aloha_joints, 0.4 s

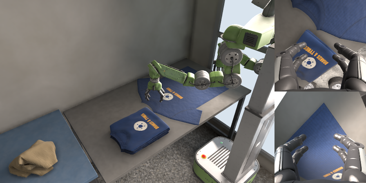R joints -12 -55 81 84 125 142 -2, 342 -141 130, 0 1 -100, -76 65 1, 71, tips 18 -44 147, 18 44 147, -18 44 147, -18 -44 147. L joints 44 -14 82 43 57 -144 54, 389 497 178, 0 1 -100, -76 -65 -1, 72, tips 18 44 147, 18 -44 146, -18 -44 146, -18 44 146. Torso joints 758. Base. Camera -497 1207 1106, 67 -43 -60, -58 -81 -6
[0.769, -0.239, 1.431, 0.752, 0.993, -2.515, 0.940, 0.57, 0.018, 0.044, 0.147, 0.018, -0.044, 0.146, -0.018, -0.044, 0.146, -0.018, 0.044, 0.146, -0.205, -0.966, 1.419, 1.461, 2.187, 2.470, -0.042, 0.57, 0.018, -0.044, 0.147, 0.018, 0.044, 0.147, -0.018, 0.044, 0.147, -0.018, -0.044, 0.147, 0.758, 0.000, 0.000, 0.000]

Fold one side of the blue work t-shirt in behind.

[0.717, -0.383, 1.342, 0.942, 0.936, -2.443, 0.678, 0.58, 0.018, 0.045, 0.147, 0.018, -0.045, 0.147, -0.018, -0.045, 0.147, -0.018, 0.045, 0.147, -0.135, -0.938, 1.374, 1.413, 2.271, 2.346, -0.280, 0.57, 0.018, -0.044, 0.147, 0.018, 0.044, 0.147, -0.018, 0.044, 0.147, -0.018, -0.044, 0.147, 0.758, 0.000, 0.000, 0.000]
